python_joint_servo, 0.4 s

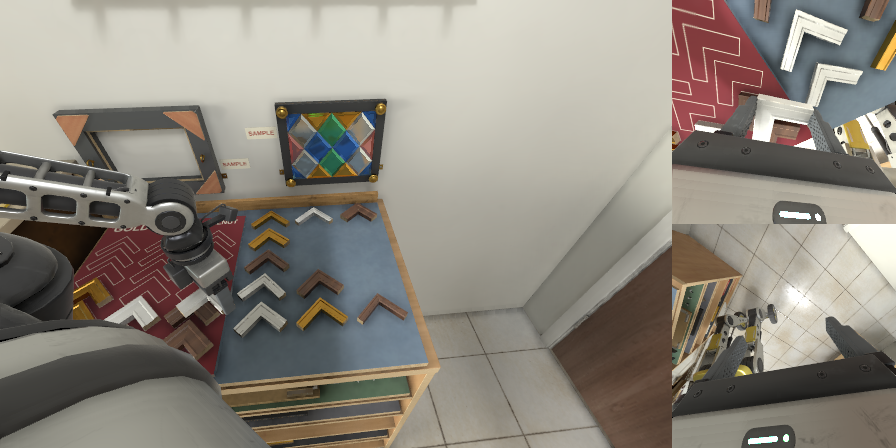R joints 29 110 -7 125 -62 98 -150, 273 -374 360, 0 0 -100, 0 -100 0, 110. L joints 60 104 -94 131 72 -60 26, 226 402 88, 1 0 -100, -9 -100 0, 71. Torso joints 426. Base. Head 35 43. Camera 108 48 545, 60 42 -68, 57 -82 0
right.servo_j([0.504, 1.925, -0.118, 2.173, -1.078, 1.714, -2.615])
right.gripper.move(0.110)
left.servo_j([1.051, 1.813, -1.648, 2.283, 1.257, -1.050, 0.461])
left.gripper.move(0.071)
torso.move(0.426)
base.move(0.000, 0.000, 0.000)
head.move(0.611, 0.749)

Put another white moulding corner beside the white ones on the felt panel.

left.servo_j([1.051, 1.977, -1.689, 2.067, 1.453, -0.951, 0.029])
left.gripper.move(0.061)
